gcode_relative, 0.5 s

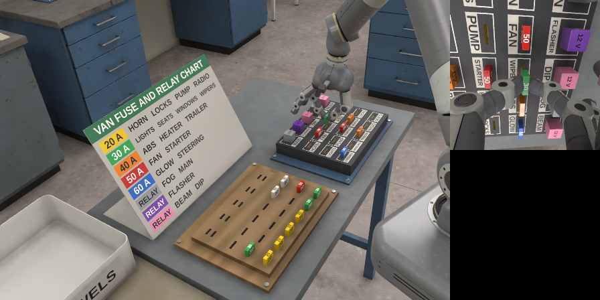R 605 -192 64, 10 4 -99, 94 33 10, 1, tips 0 -13 175, 30 96 176, 0 12 177, -30 95 176. Camera -207 689 799, 69 -43 -58, -58 -81 -9

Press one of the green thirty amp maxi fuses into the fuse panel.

G91 G1 X-1.1 Y-0.5 Z-20.8 A0.0 B0.0 C0.0 S0.0
